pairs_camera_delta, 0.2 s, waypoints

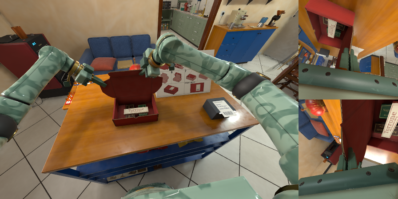R -39 -138 510, -51 15 85, 11 99 -10, 2. L -246 -83 542, 63 40 67, -29 -68 68, 2. Base. Head -9 47. Camera 532, 0 -68 -73

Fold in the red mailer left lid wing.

R: position x=+2 y=+13 z=+6 rotation rx=+16.6 ry=-1.7 rz=+1.9 grip=-2 | L: position x=+0 y=+0 z=+0 rotation rx=-0.6 ry=+0.0 rz=-0.2 grip=-2 | base forward=+0 left=+0 turn_left=+0.0
